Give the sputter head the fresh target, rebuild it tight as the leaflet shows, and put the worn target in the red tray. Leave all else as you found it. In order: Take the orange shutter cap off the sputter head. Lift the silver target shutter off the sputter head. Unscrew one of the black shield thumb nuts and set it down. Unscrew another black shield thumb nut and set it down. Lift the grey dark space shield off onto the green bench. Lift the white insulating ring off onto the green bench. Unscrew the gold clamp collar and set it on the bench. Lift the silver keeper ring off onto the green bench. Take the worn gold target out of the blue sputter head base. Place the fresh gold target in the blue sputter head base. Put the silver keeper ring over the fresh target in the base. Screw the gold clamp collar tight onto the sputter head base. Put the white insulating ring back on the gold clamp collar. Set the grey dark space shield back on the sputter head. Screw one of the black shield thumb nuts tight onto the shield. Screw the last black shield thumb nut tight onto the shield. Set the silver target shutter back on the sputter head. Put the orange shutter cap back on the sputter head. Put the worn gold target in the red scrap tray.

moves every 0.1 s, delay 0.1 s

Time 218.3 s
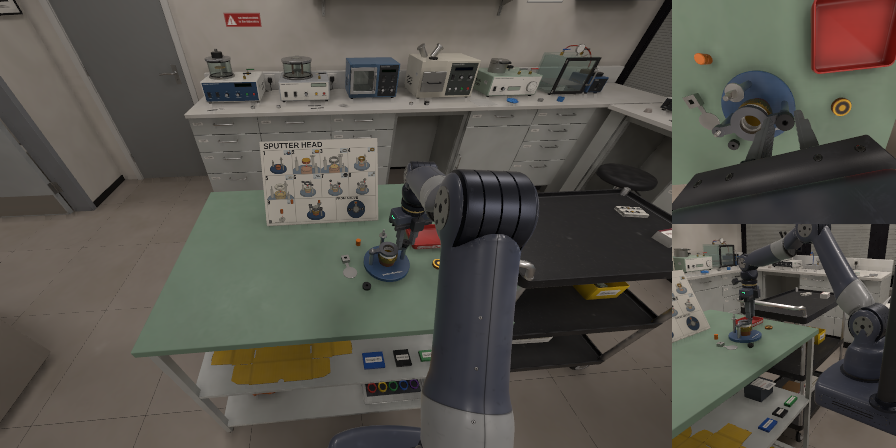C541 R550641390500600500593500538031e543550313 E503540

R501499499500443500500
R500499499499443500500
R500499499500443500500
R500499499500442500500
R501499499500443500500
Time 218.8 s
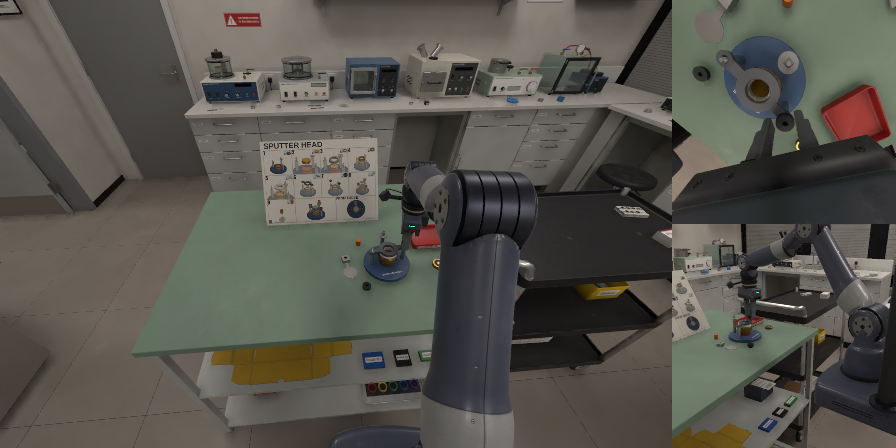C541 R550641390500600500511500599031e543550313 E503540

R500500500500451500487
R500500499500491500500
R500499499501535500500
R501499499501554500500
R501499499500558500500
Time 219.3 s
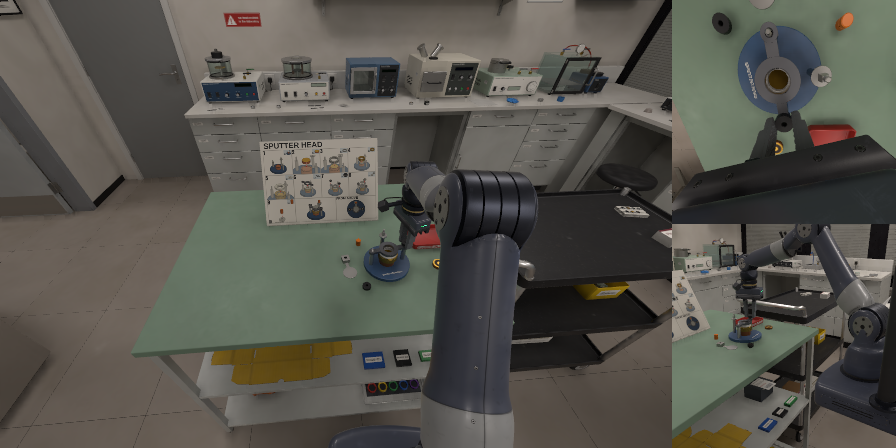C541 R550641391500600500474500597023e543550313 E503540

R501499498500558500493
R501499498500559500504
R501499498500558500500
R500499498500558500500
R500499497500558500500
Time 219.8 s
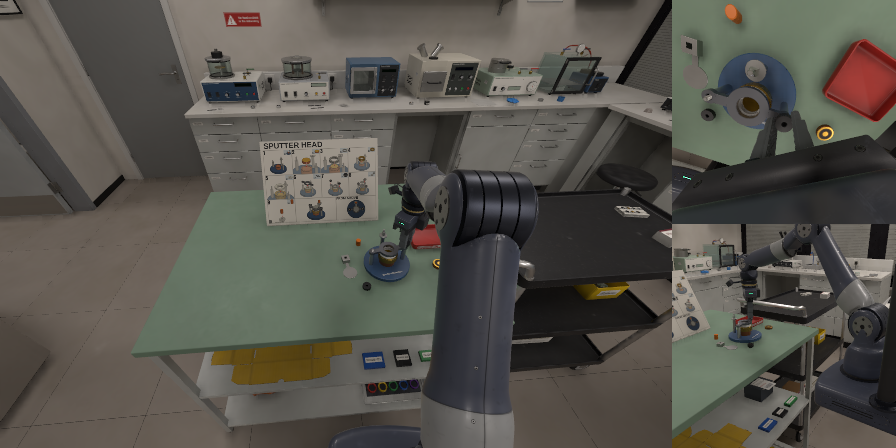C541 R550641391500600500574500567023e543550313 E503540

R500499497500558500500
R500499497500557500500
R500499498500559500500
R500499498500558500500
R499499498500558500500
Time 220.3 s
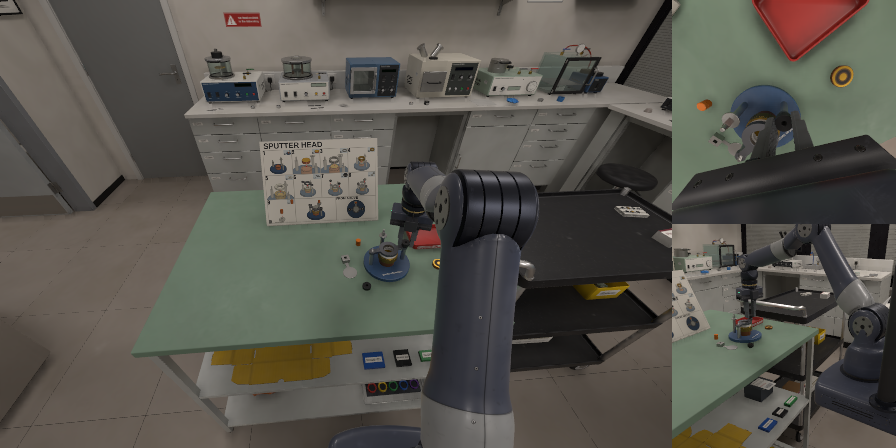C541 R550641391500600500593500464023e543550313 E503540

R499499498500558500504
R499499498500556500500
R499499498501544500500
R499499498501534500500
R499499498500529500500
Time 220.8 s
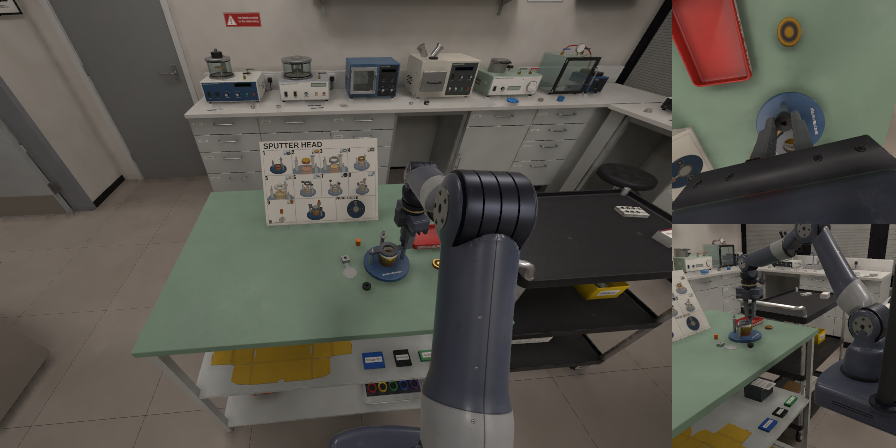C541 R550641391500600500519500402022e543550313 E503540

R499499498500527501500
R499499498500517501500
hold
R500499498500502500500
hold
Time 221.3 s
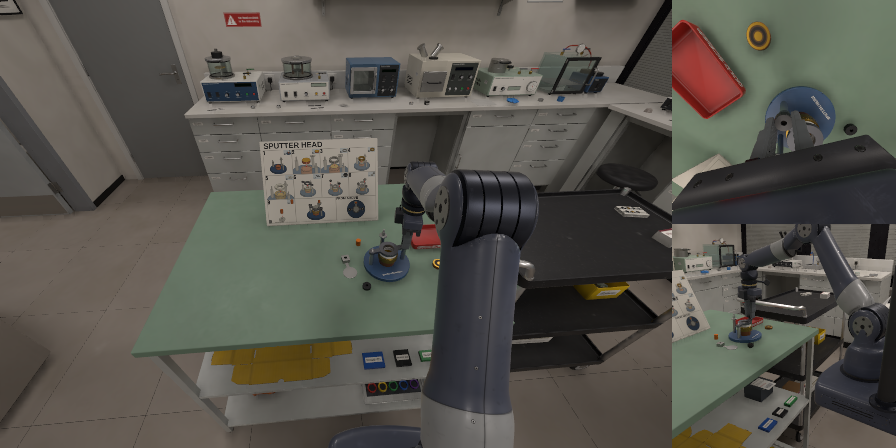C541 R550641391500600500483500401023e543550313 E503540

hold
R500499498500501500512
hold
R500499499500500500500
hold
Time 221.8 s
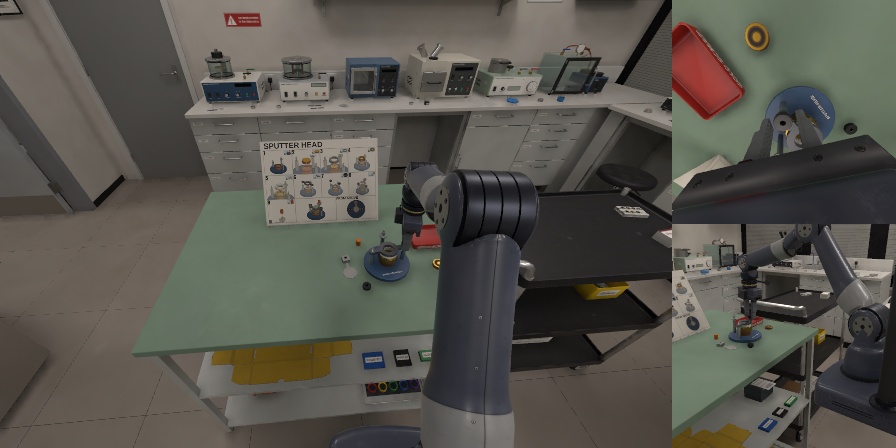C541 R550641390500600500482500402035e543550313 E503540

R500498499
R500492499
R499485498500498500503
R494482493500488500500
R487484487500476500500
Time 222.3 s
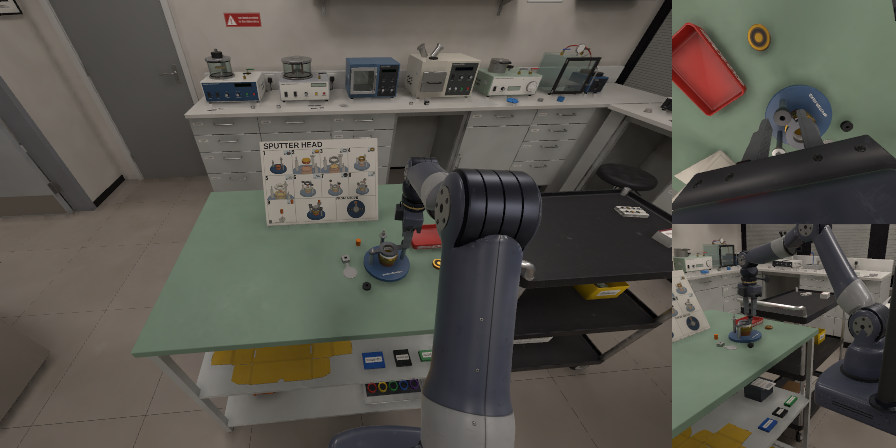C541 R549637390500600500486500401038e543549312 E503540

R480492482500466500500
R475501479500459500500
R474506477500456500500
R475507477500456500500
R474510477499456500500
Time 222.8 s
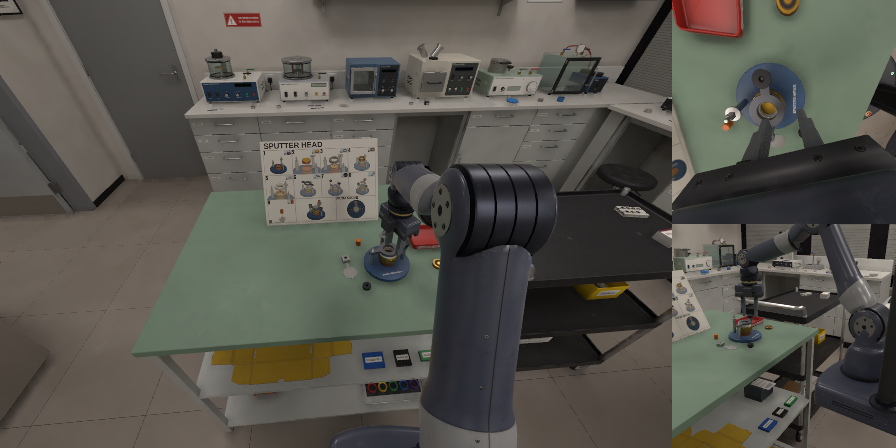C541 R537636380500600501554500416038e538543304 E503540

R474513477499455500500
R474519477499455501500
R475525478500457501500
R479530481500464500500
R486531486500475500500
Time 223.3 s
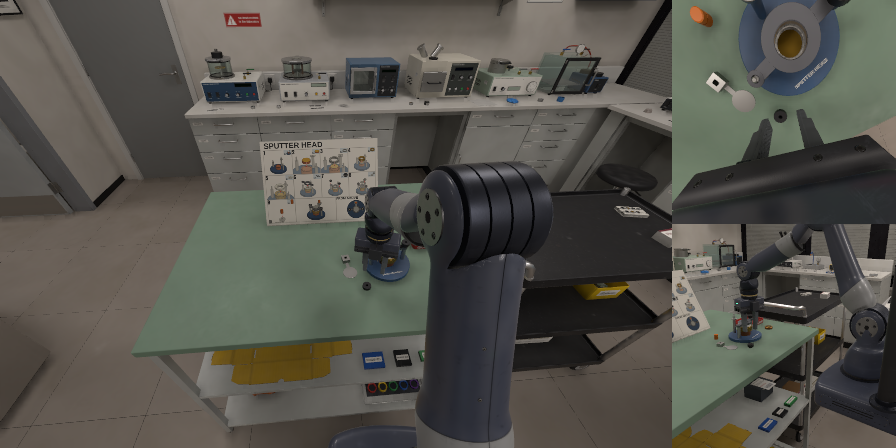C541 R523647368500600500598500482038e533541299 E502540

R492524492500486500500
R498513497
R501505499
R501501499500500501500
hold
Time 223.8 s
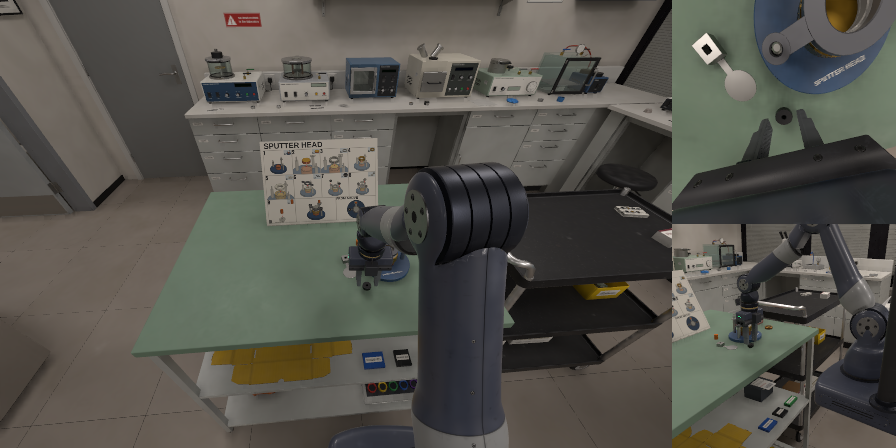C541 R520656365500600500600500500038e531543302 E502540

hold
R500507500
R500514500500500500479
R501510500
hold
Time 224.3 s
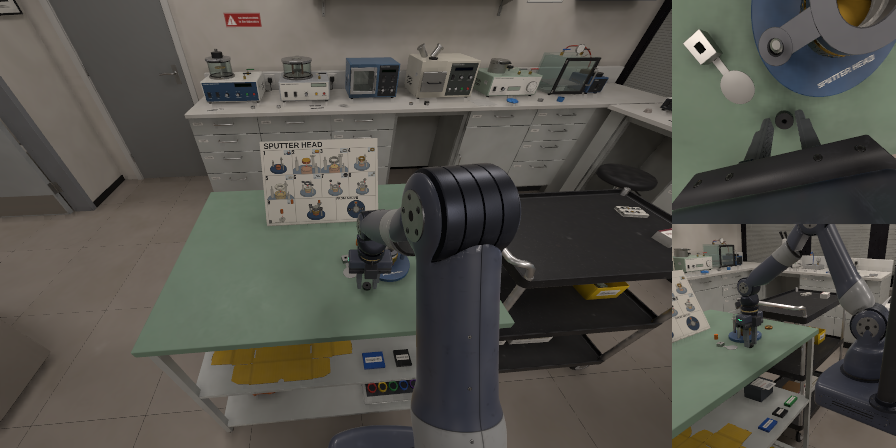C541 R520660365500600500600500501029e530544304 E503540

R501499499
hold
R500500499
R500500499500500500490
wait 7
R501500500
hold
hold
hold
R500490499
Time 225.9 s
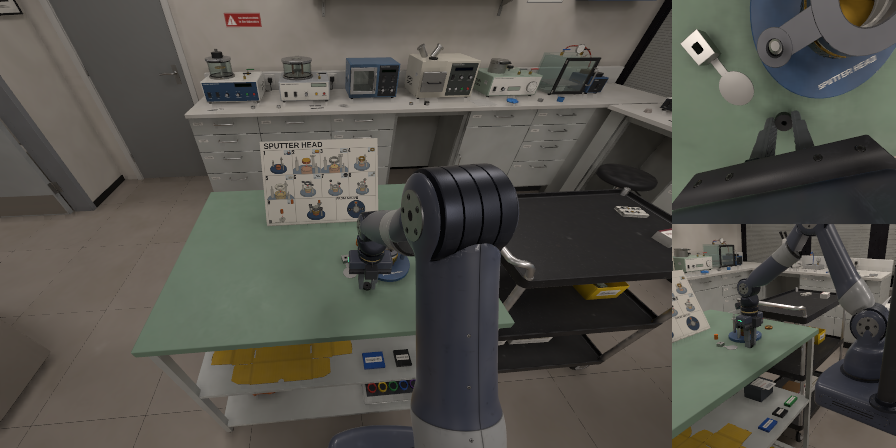C541 R520660365500600500600500501024e530544305 E503540

R500480500500498500500
R501475503500487500500
R502476506500475500500
R503477510500464500500
R504481511500458500500
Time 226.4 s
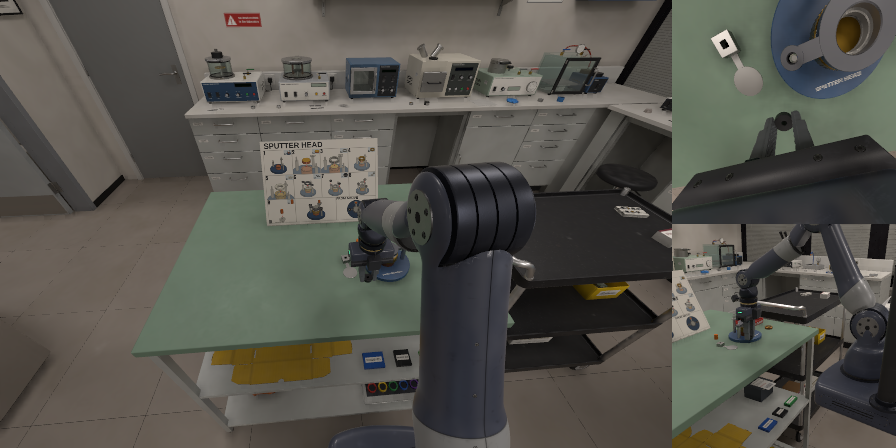C541 R521650367500600500598500520024e531542301 E503540

R504483512500455500500
R503483511500456500500
R503483511500455499500
R503484511500455500500
R503486511500455500500
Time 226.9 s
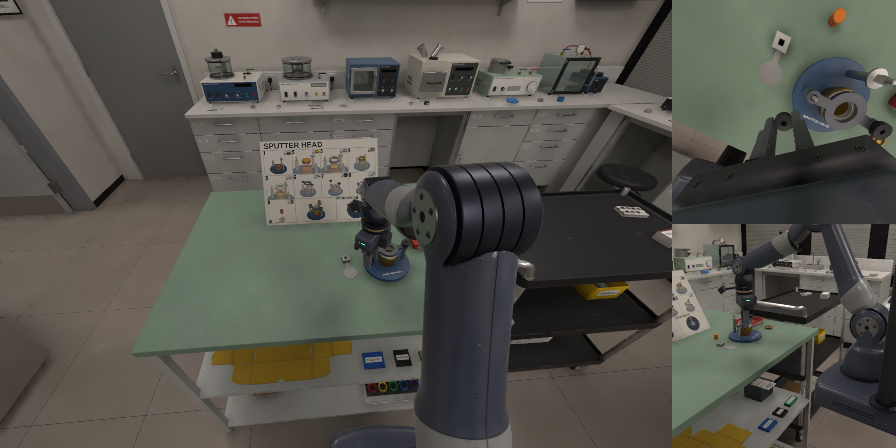C541 R522641373500600500550500586024e532542301 E503540

R504489512500455500500
R503492512500455500500
R503494511500455500500
R503494511500455500500
R503495511500456500500
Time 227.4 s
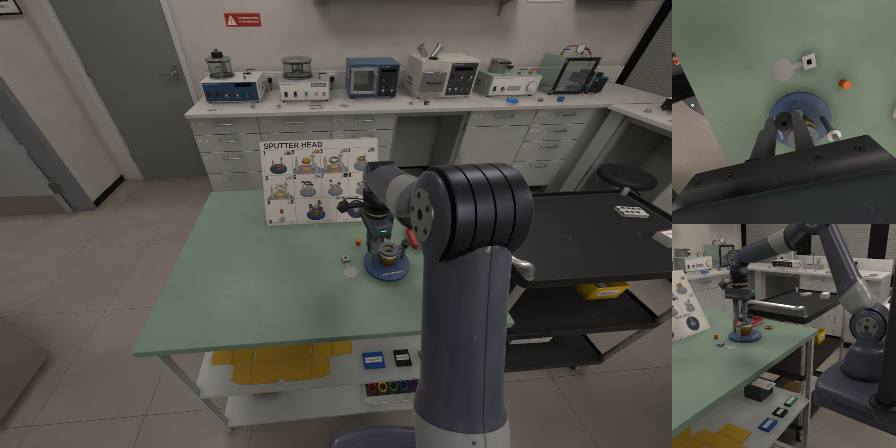C541 R523635380500600500468500595024e533543304 E503540

R503501509501462500500
R503507507500469500500
R502507504500482500500
R501506501500494500500
R500504499
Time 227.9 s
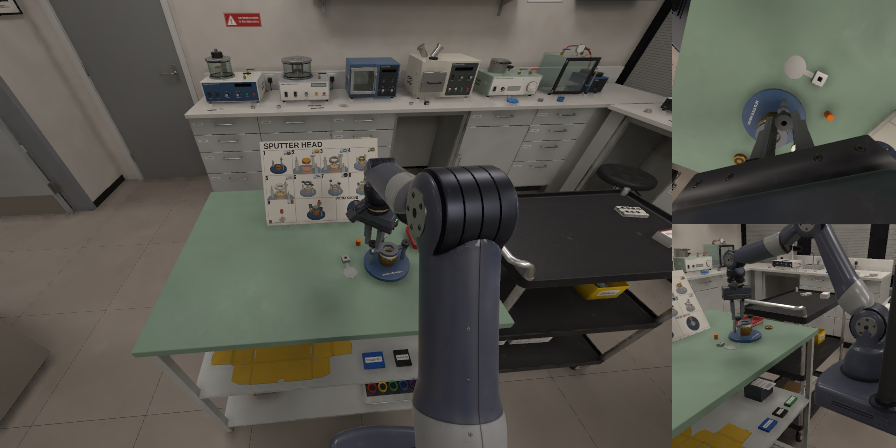C541 R525636385500600500418500557024e533546308 E503540

R500503499
hold
hold
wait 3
R501499498
hold
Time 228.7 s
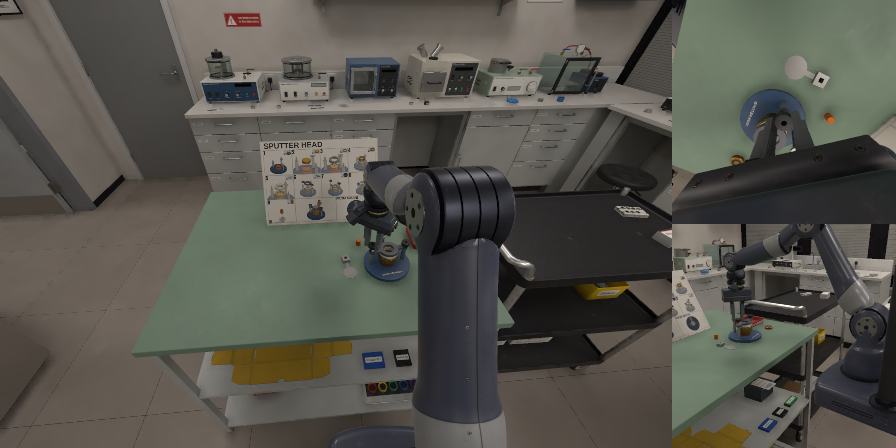C541 R524638385500600500418500557024e533547308 E503540

R501499499
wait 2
R500503499
R500507499500503500500
R501506500501524500500
R500505500501547500500
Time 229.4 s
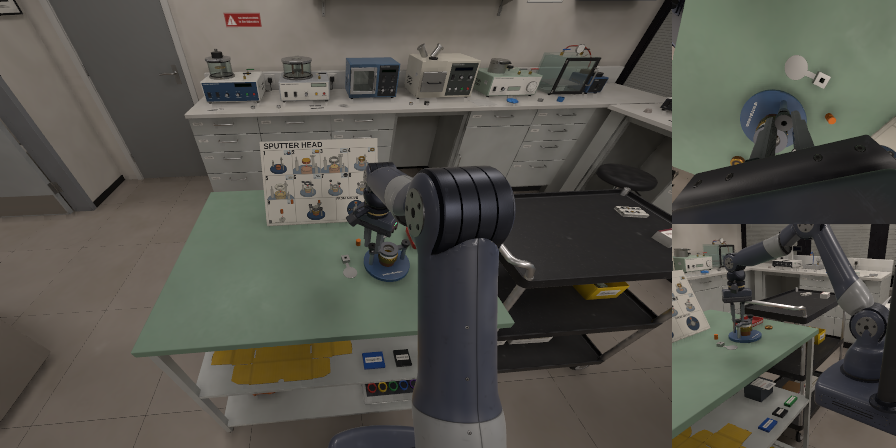C541 R525639385500600500419500558024e533547309 E503540

R500504499500557501500
R499501500500558501500
R499501500500560500500
R499501500501559500500
R500501500501559500500
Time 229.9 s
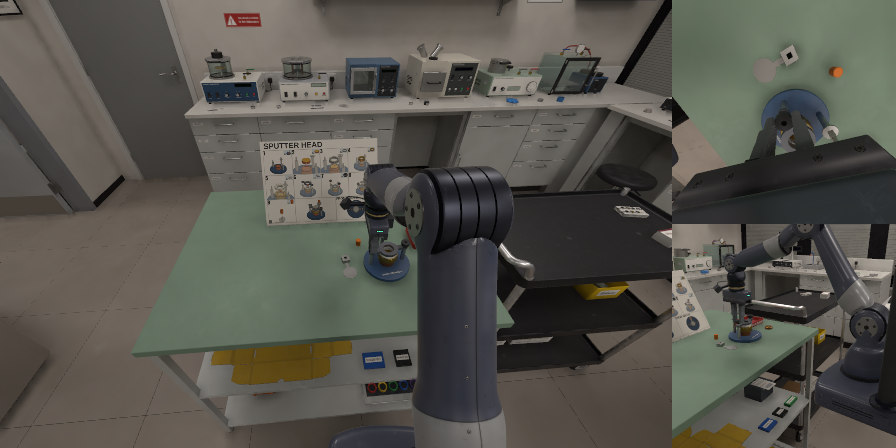C541 R525640385500600499507500600024e533547309 E503540

R500501500501558500500
R500501500501559500500
R500501500501559500500
R500501500501559500500
R500501500501558500500
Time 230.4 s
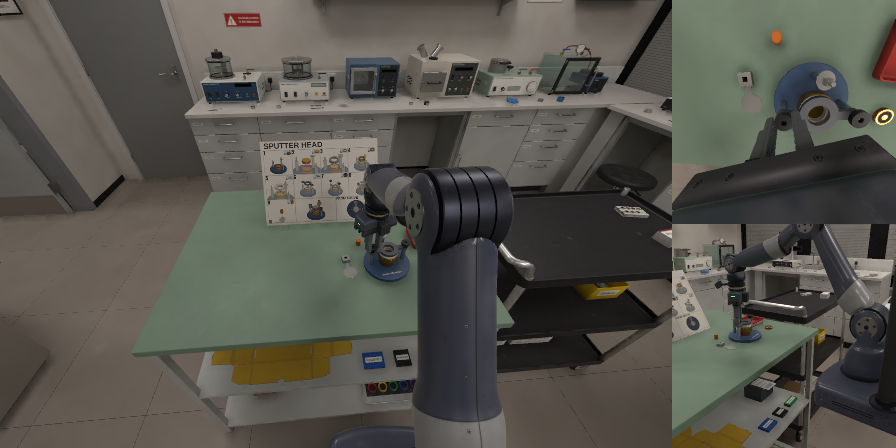C541 R525640385500600499593500538024e533547309 E503540

R500501499501559500500
R500501499501560499500
R500501499501560499500
R500501499500559500500
R500501499500559500500
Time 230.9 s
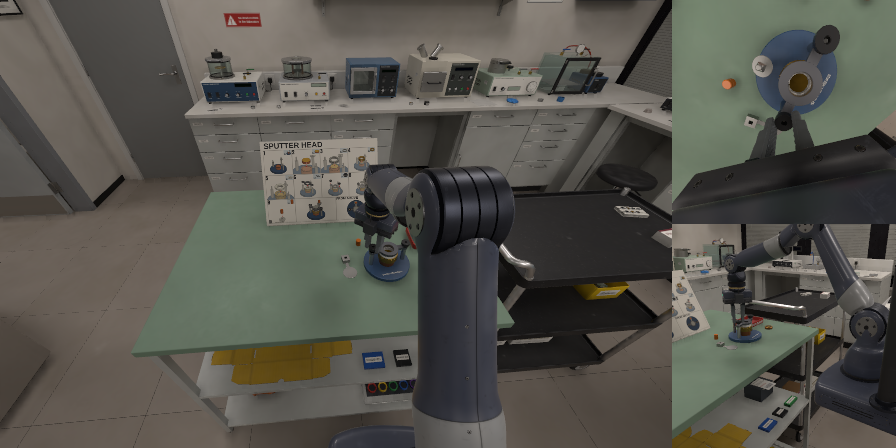C541 R525640385500600500575500433024e533547309 E503540

R500501499501559500500
R499501499501559500500
R499501499500559500500
R499501499501559500500
R499501499501559500500
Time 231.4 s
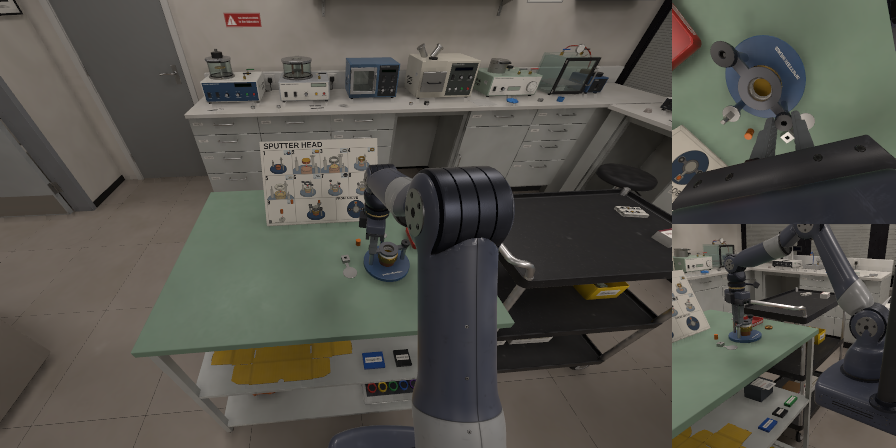C541 R525640385500600499474500404024e533547309 E503540

R499501499501559500500
R499501499501556500500
R499501499501535500500
hold
R499501499500502500500
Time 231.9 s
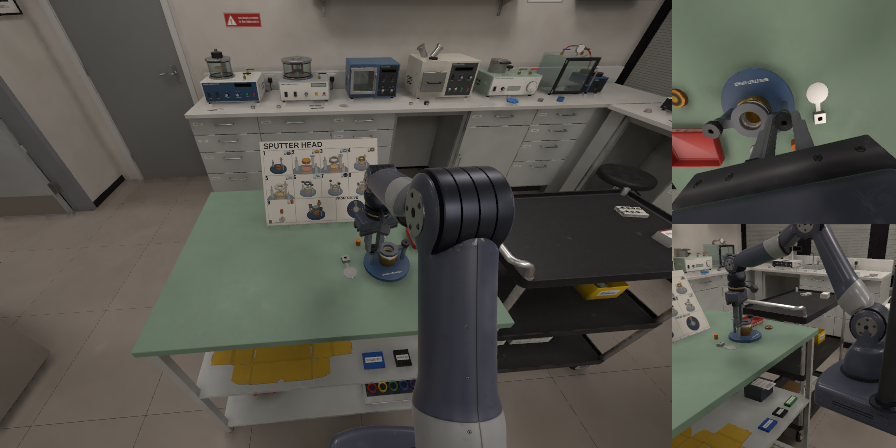C541 R525640385500600500406500466024e533547309 E503540

hold
hold
R499500499500475500510
R499500499500450500507
R500499500500442500500
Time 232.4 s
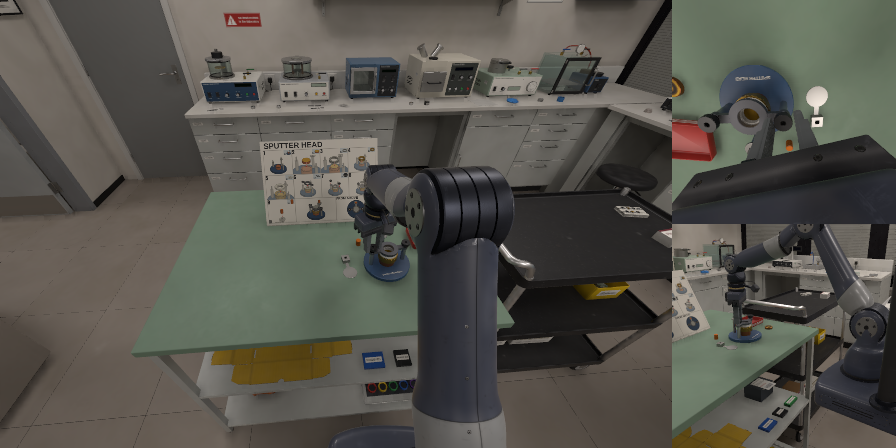C541 R525640385500600500417500444034e533547309 E502540

R501499500500442500500
R501499499500442500500
R501499499500441500500
R501499499500441500500
R501499499499442500500
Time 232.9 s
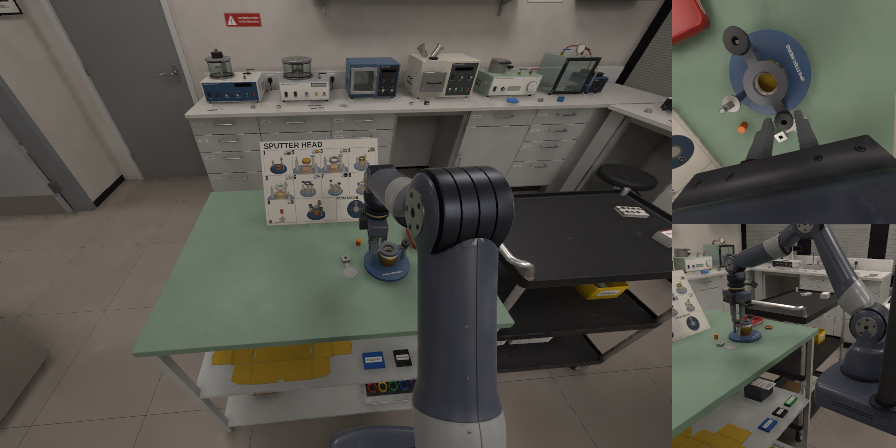C541 R525640385500600500513500401031e533547309 E503540

R500499499499441500500
R500499499500442500500
R500499499500441500500
R501499499500442500500
R501500499499441500500
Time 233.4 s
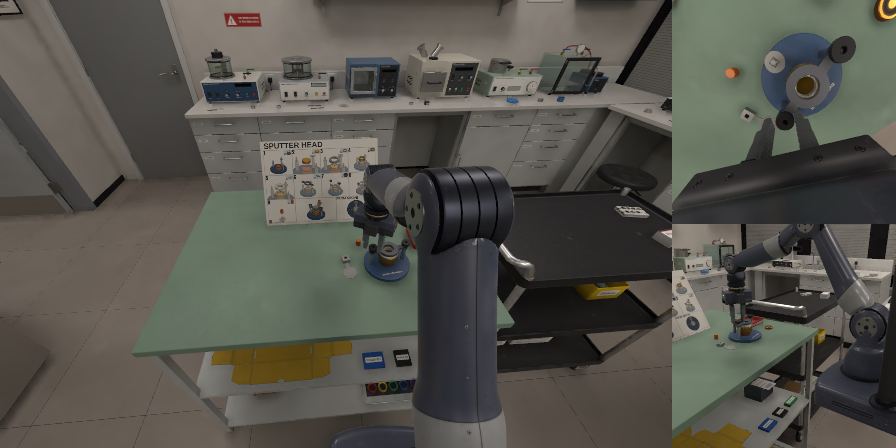C541 R525640385500600500595500469031e533547309 E503540

R501500499499441500500
R500499499500441500500
R500499499500441500500
R501499499500441500500
R501499499500441500500
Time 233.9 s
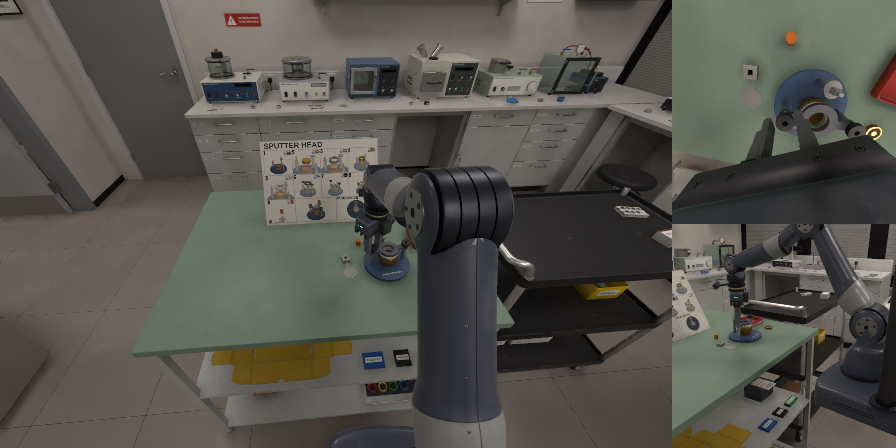C541 R525640385500600500569500573031e533547309 E502540

R501499499500442500500
R500500499500441500500
R500500499499440500500
R501499499499442500500
R501499500500442500500
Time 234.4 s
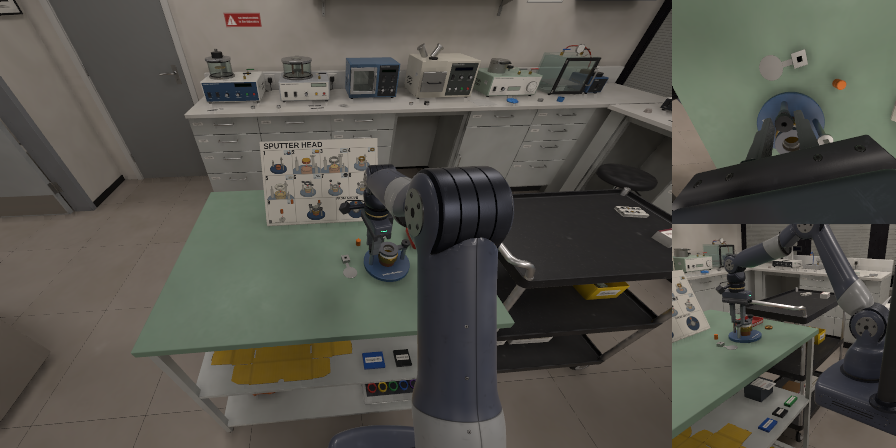C541 R525640385500600499465501594031e533547309 E503540

R501499500500441500500
R500499499500442500500
R500499499500449500489
R500499499500490500500
R501500499501535500500
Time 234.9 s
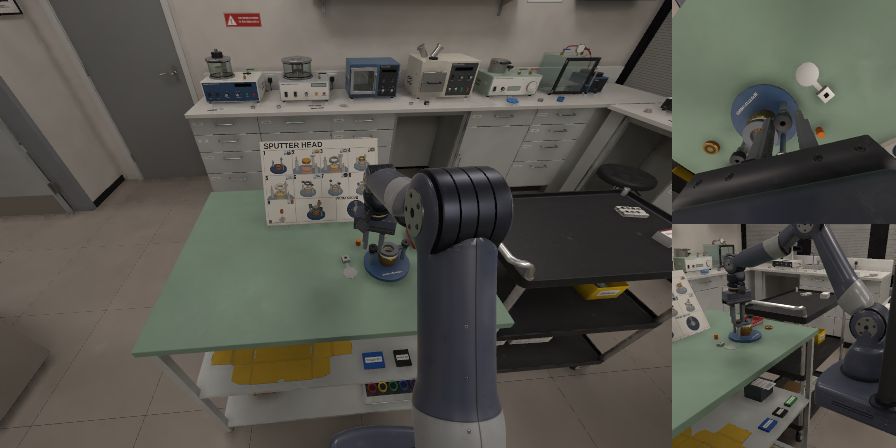C541 R525640385501600500403501524026e533547309 E503540

R499500499501555501500
R499500499501559501500
R500500499500561500496
R500500499500561500500
R499500499500561500500
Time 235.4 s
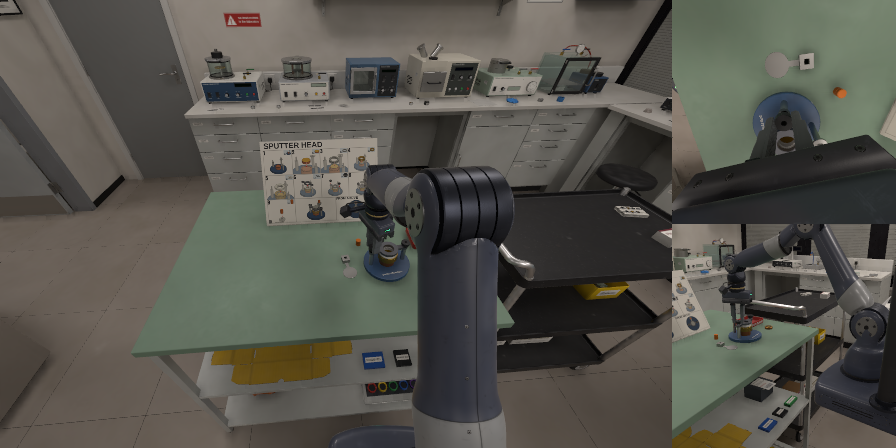C541 R525640385500600500471500596023e533547309 E503540

R499500499501558500500
R499500499501559500500
R499500499501558501500
R500500499500559501500
R500500499500559501500
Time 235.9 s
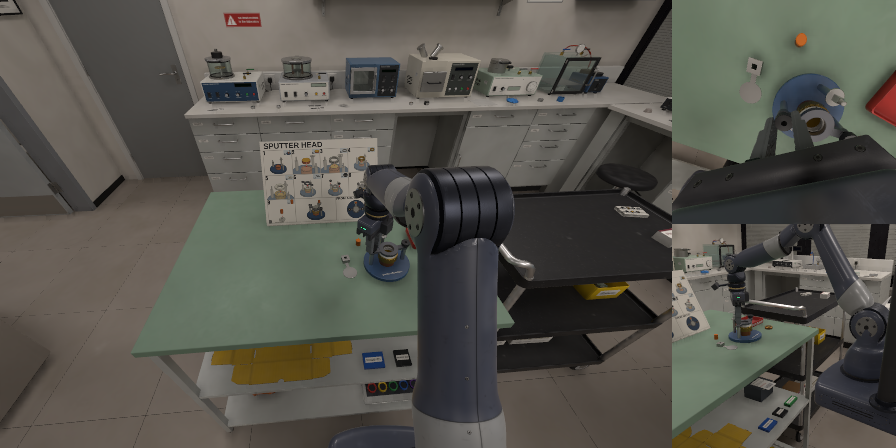C541 R525640385500600500574500568023e533547309 E503540

R499500499500559500500
R499500499501559500500
R499500499501560500500
R499500499500558501500
R499500499500559501500
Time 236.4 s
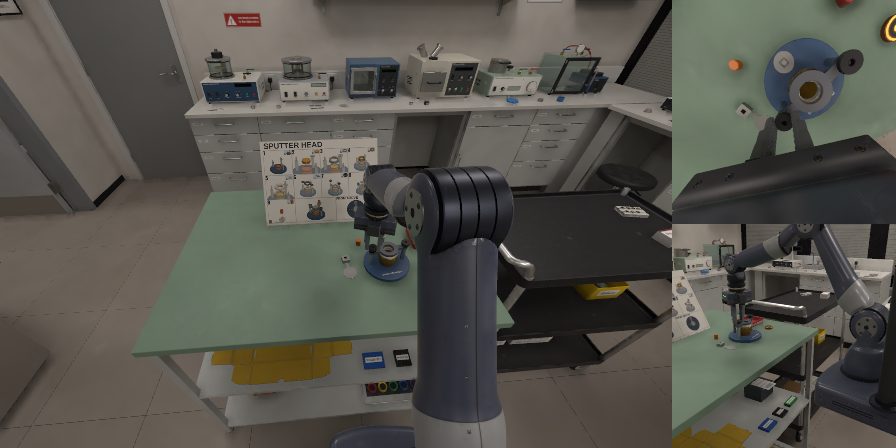C541 R525640385501600500593499462023e532547309 E503540

R499500499501559500500
R499500499501558500500
R499500499501559501500
R500500499501559501500
R500500499501559500500
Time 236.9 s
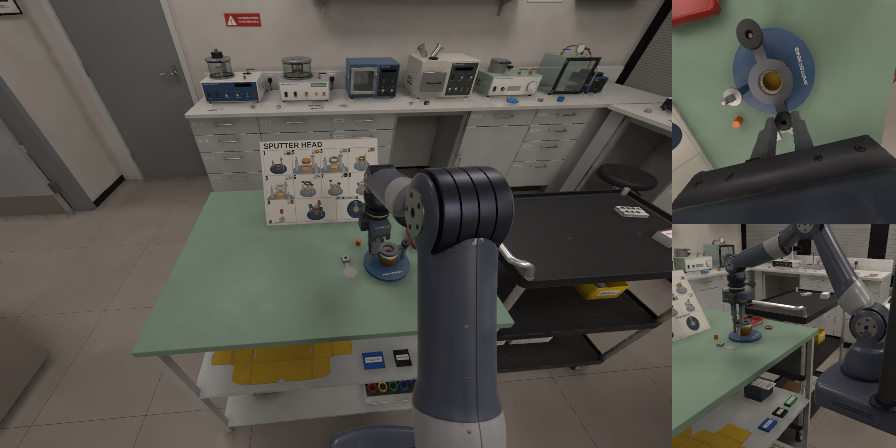C541 R525640385500600500507500400023e533547309 E503540

R500500499500559500500
R500500499500559500500
R500500499501558500500
R500500499501551500510
R500500499500509500508
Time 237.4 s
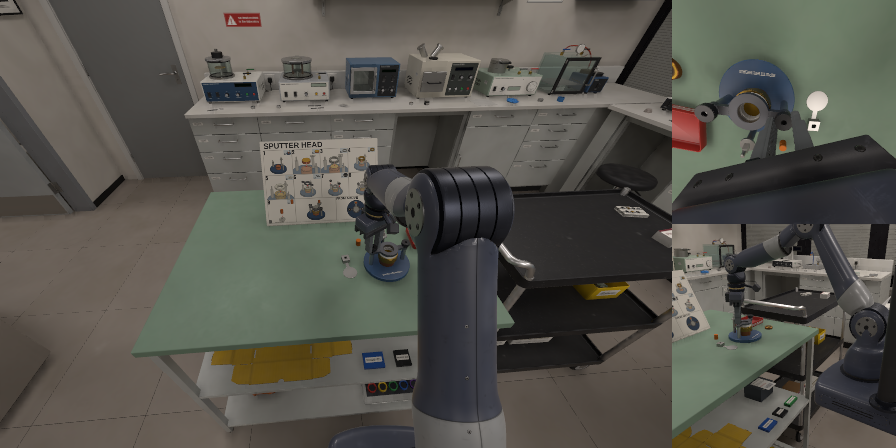C541 R525640385500600500414500449023e533547309 E503540

R500500499500465500500
R500499499500444500500
R500498499500440500500
R501499499500441500500
R501499499500442500500
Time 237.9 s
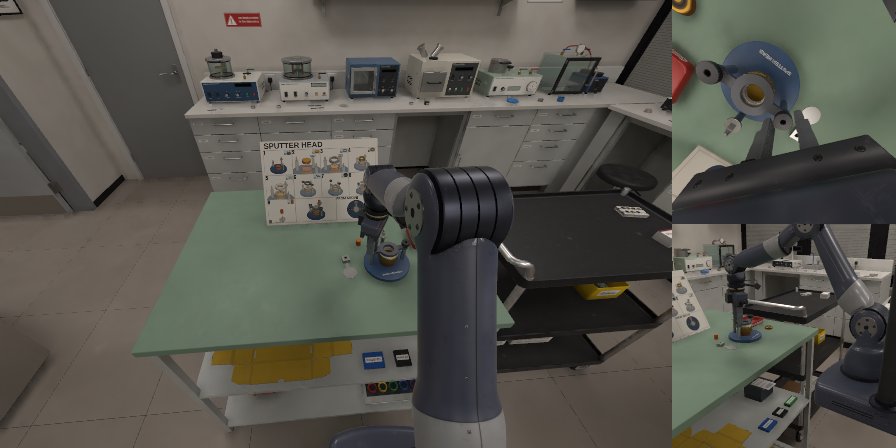C541 R525640385500600500469500405031e533547309 E503540

R501499499499441500500
R500499499499441500500
R501500499500442500500
R501500499500441500500
R501499499500442500500
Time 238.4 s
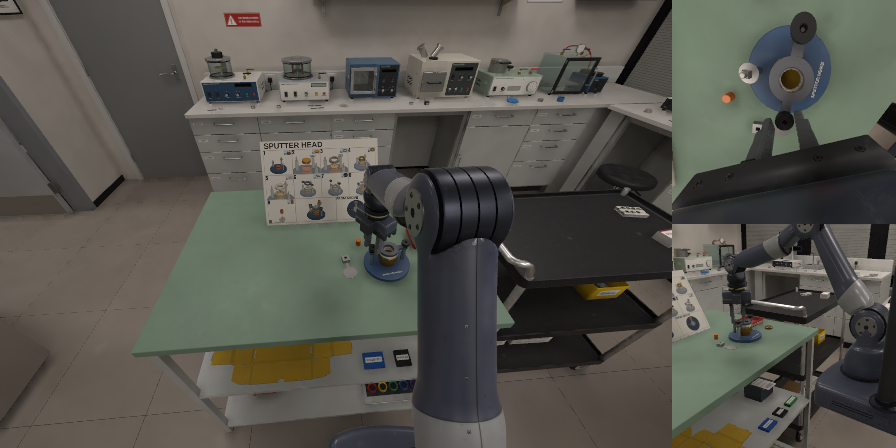C541 R525640385500600500572500430031e533547309 E503540

R500499499499440500500
R500499499499440500500
R500500500500441500500
R501499500500441500500
R501499499500441500500
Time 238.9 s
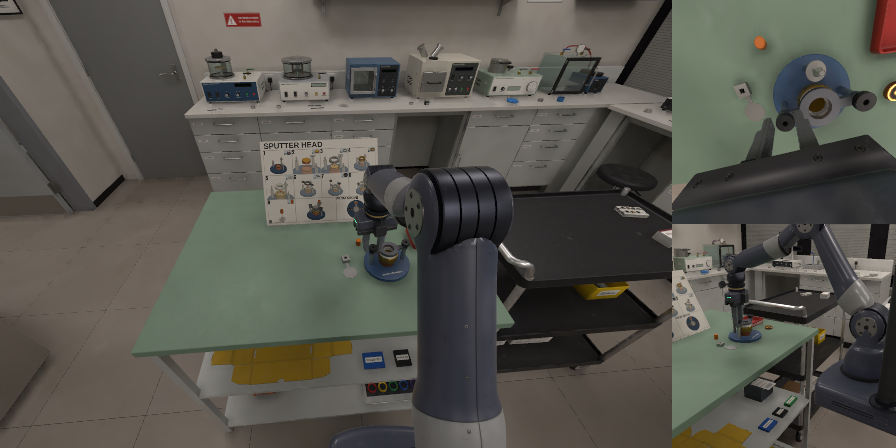C541 R525641385500600500594500535031e533547309 E503540

R501499499500442500500
R501499499500441500500
R500499499499441500500
R500499499499441500500
R501500499500441500500
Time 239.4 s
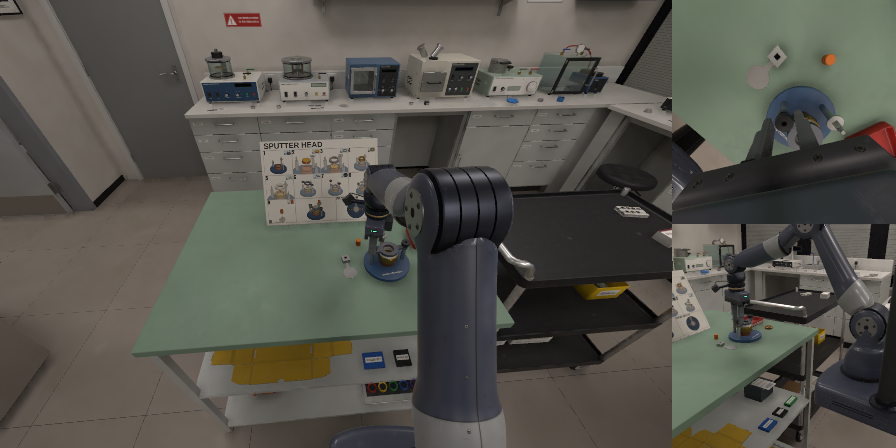C541 R525640385500600499508501600031e533547309 E502540

R501500499500442500500
R500499499500441500500
R500499499500440500500
R501499499500440500500
R501499499500445500500
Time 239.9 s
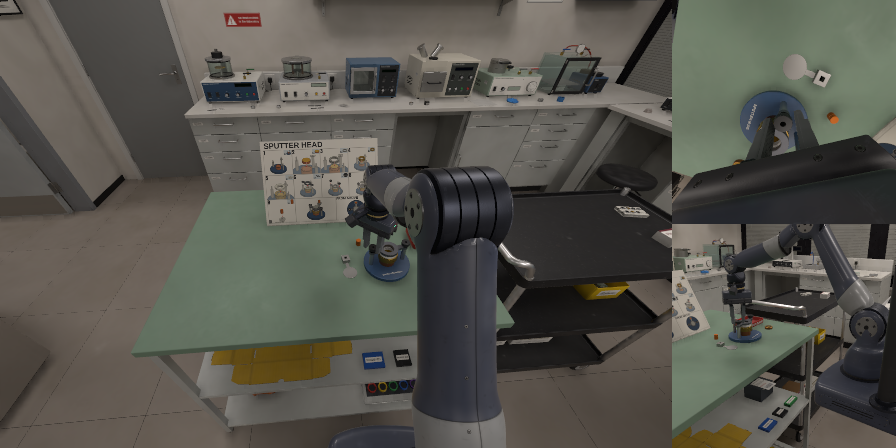C541 R525640385500600500414500551031e533547309 E503540

R501499499500467500500
R500499499500489500500
hold
hold
R501500499500525501489
